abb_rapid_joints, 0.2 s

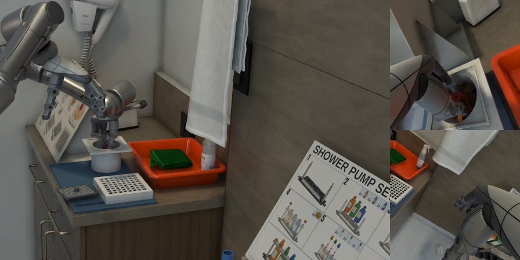R joints 59 76 -23 114 -105 94 -135, 553 -294 362, 0 0 -100, 100 0 0, 104, tips 9 -10 133, 25 112 135, 7 113 135, -11 113 131. L joints 82 22 -88 52 78 -106 152, 754 193 84, 0 0 -100, 28 -96 0, 10, tips 15 -32 134, 17 -69 136, 7 -47 79, -11 -43 71. Torso joints 715. Base. Camera 292 -1726 818, 35 88 -32, 93 -35 6
T_ROB_R: MoveAbsJ [59.2,75.9,-23.0,113.8,-105.2,94.5,-134.9], vmax, fine, tool0;
T_ROB_R: g_MoveTo 103.7;
T_ROB_R: Set_thumb [8.8,-9.9,133.1];
T_ROB_R: Set_index [24.9,112.2,134.9];
T_ROB_R: Set_middle [6.5,112.7,135.3];
T_ROB_R: Set_ring [-11.4,113.1,131.3];
T_ROB_L: MoveAbsJ [81.6,21.8,-88.5,52.2,77.6,-105.7,151.9], vmax, fine, tool0;
T_ROB_L: g_MoveTo 10.0;
T_ROB_L: Set_thumb [15.5,-31.7,134.1];
T_ROB_L: Set_index [17.0,-69.0,135.6];
T_ROB_L: Set_middle [6.7,-46.8,79.1];
T_ROB_L: Set_ring [-10.8,-43.5,70.7];
Set_torso [714.6];
Set_base [0.0,0.0,0.0];

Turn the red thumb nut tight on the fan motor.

T_ROB_L: g_MoveTo 0.0;
T_ROB_L: Set_thumb [16.5,-42.7,131.1];
T_ROB_L: Set_index [18.0,-59.0,132.6];
T_ROB_L: Set_middle [6.7,-46.8,77.1];
T_ROB_L: Set_ring [-10.8,-43.5,68.7];
